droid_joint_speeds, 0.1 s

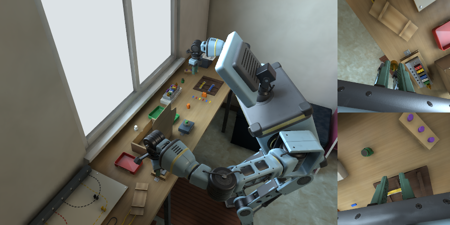R joints 112 104 -88 79 92 -84 18, 289 -740 869, 0 -1 -100, -67 -74 1, 25. L joints 123 25 -86 72 91 -96 58, 612 162 936, -1 0 -100, 20 -98 0, 18. Torso joints 366. Base. Camera 610 876 1941, -6 -74 -67, -100 8 -1

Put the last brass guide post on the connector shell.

[0.00, -0.02, -0.01, -0.03, 0.01, 0.01, -0.02, 0.77, 0.00, -0.02, 0.00, -0.02, 0.00, 0.00, 0.00, 1.00, 0.000, -0.053, -0.110, 0.28]
